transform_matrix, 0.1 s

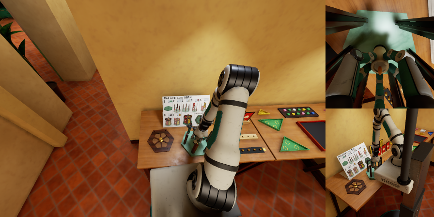R 420 -159 929, 0 0 -100, 13 -99 0, 35, tips 0 -25 147, 23 -7 148, 15 21 148, -16 21 148, -24 -8 148. Base. Camera 19 176 1816, 64 -8 -76, -13 -99 0
matrix: 0.992 0.128 0.001 0.420 0.128 -0.992 0.000 -0.159 0.001 0.000 -1.000 0.929; gripper: 0.035; thumb: 0.000 -0.025 0.147; index: 0.023 -0.007 0.148; middle: 0.015 0.021 0.148; ring: -0.016 0.021 0.148; little: -0.024 -0.008 0.148
base: 0.000 0.000 0.000

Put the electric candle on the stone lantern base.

matrix: 0.992 0.128 0.002 0.420 0.128 -0.992 -0.001 -0.159 0.002 0.001 -1.000 0.924; gripper: 0.021; thumb: 0.000 -0.019 0.145; index: 0.012 -0.002 0.142; middle: 0.005 0.011 0.142; ring: -0.007 0.012 0.143; little: -0.012 -0.002 0.142
